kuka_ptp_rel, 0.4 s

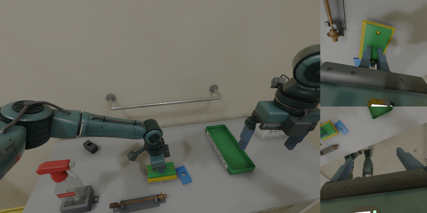R joints 77 64 -62 122 95 -107 57, 370 -272 1094, 0 0 -100, 0 -100 0, 110. L joints 81 13 -112 82 87 -57 168, 457 -3 848, 1 -15 -99, 99 14 -1, 15. Torso joints 461. Base. Head 0 37. Camera 117 0 1404, 80 0 -60, 0 -100 0

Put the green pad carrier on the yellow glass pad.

R: PTP_REL {A1 -0.01, A2 -0.05, A3 -0.02, A4 -0.05, A5 -0.03, A6 0.00, A7 -0.01}
L: PTP_REL {A1 -1.29, A2 -0.73, A3 -0.22, A4 -1.67, A5 -0.37, A6 0.35, A7 -1.10}
L: GRIP(36.1)
